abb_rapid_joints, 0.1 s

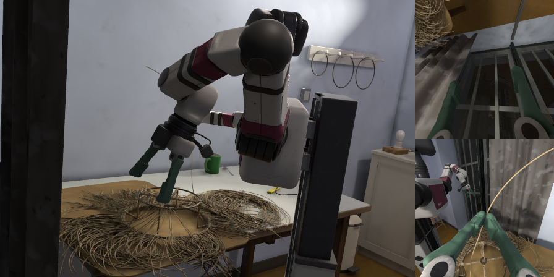R joints 3 76 69 -14 101 -74, 352 -387 1167, 14 99 2, 94 -13 -31, 0. L joints 9 129 144 -83 58 107, 288 293 1075, 38 14 -92, -72 67 -19, 100. Torso joints 754. Camera 79 1144 1355, 11 -97 -19, -99 -13 11
T_ROB_R: MoveAbsJ [3.3,75.6,69.3,-13.8,100.9,-74.0], vmax, fine, tool0;
T_ROB_R: g_MoveTo 0.0;
T_ROB_L: MoveAbsJ [8.6,128.8,143.7,-83.4,58.0,107.4], vmax, fine, tool0;
T_ROB_L: g_MoveTo 100.0;
Set_torso [753.7];

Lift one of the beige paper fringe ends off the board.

T_ROB_R: MoveAbsJ [3.1,77.8,70.8,-10.8,99.7,-72.9], vmax, fine, tool0;
T_ROB_R: g_MoveTo 0.3;
